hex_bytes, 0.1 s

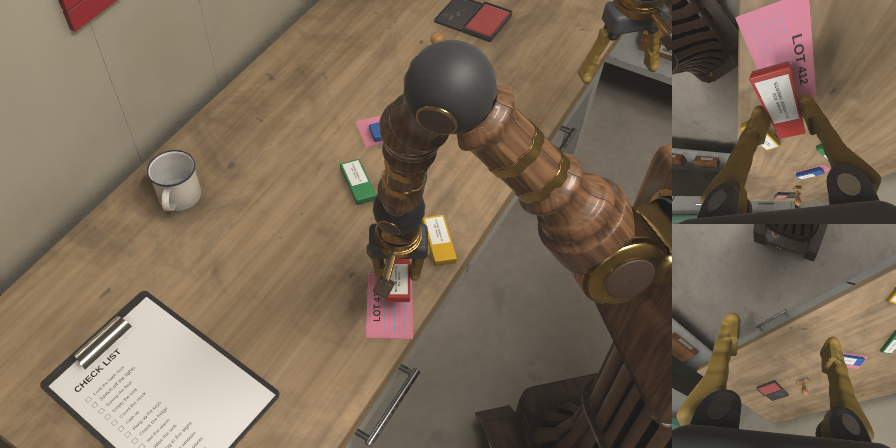R 427 835 961, 0 100 0, -98 0 -19, 100. L 53 1009 690, 2 98 19, -100 1 5, 39. Camera 1077, -4 79 61, 100 5 0

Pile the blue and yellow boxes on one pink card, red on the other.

80080080080080080000083380F835800800800B69
